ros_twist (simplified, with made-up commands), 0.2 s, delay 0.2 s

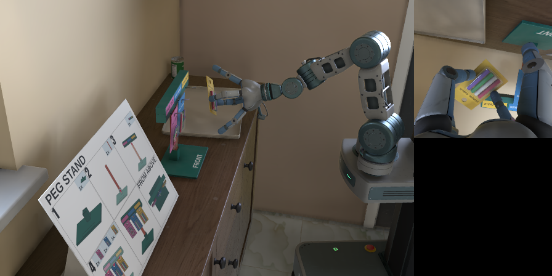R 619 -70 161, 93 -22 -28, 35 76 56, 52, tips 0 -34 158, 107 0 150, 0 37 158, -115 0 146. Base. Camera 753 1567 931, -5 -87 -49, -100 5 2

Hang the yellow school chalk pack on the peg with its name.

twist: {linear: {x: 0.049, y: 0.055, z: 0.009}, angular: {x: -0.69, y: -0.19, z: 0.09}}
gripper: {position: 0.037}
thumb: {thumb_x: 0.000, thumb_y: 0.000, thumb_z: 0.000}
index: {index_x: 0.000, index_y: 0.000, index_z: 0.000}
middle: {middle_x: 0.000, middle_y: 0.000, middle_z: 0.000}
ring: {ring_x: 0.000, ring_y: 0.000, ring_z: 0.000}
cmd_vel: {linear: {x: 0.000, y: 0.000}, angular: {z: 0.00}}
